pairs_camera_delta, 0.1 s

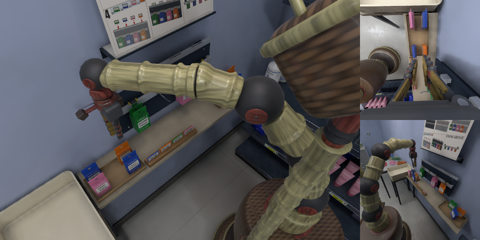R -224 43 857, -1 59 81, -66 -61 44, 15. Base. Camera 935, -3 -64 -77

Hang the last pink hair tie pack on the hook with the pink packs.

position x=-29 y=+43 z=-4 rotation rx=-1.3 ry=+0.4 rz=-0.3 | base forward=+0 left=+0 turn_left=+0.0
